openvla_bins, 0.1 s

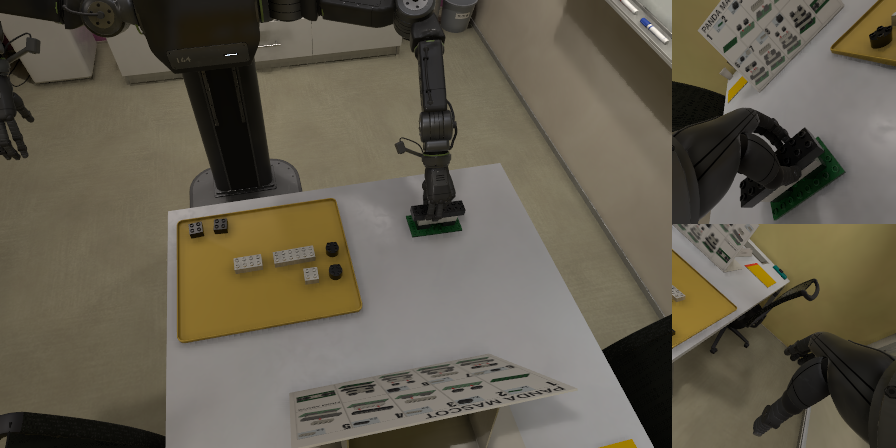R -603 -172 914, -1 58 82, 20 80 -57, 81, tips 13 -10 103, 18 89 104, 3 90 105, -11 90 102, -24 88 86. L 221 -33 1125, -2 59 81, -17 -80 58, 26, tips 13 -19 104, 20 -58 105, 6 -58 105, -8 -36 47, -18 -35 43. Base. Camera 1709, 1 -58 -81

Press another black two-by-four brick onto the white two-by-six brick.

128 128 128 128 128 128 255 128 128 128 128 128 128 128 128 128 128 128 128 128 128 128 128 129 129 128 128 128 35 128 128 128 128 128 128 128 128 128 128 128 128 128 128 128 128 128 128
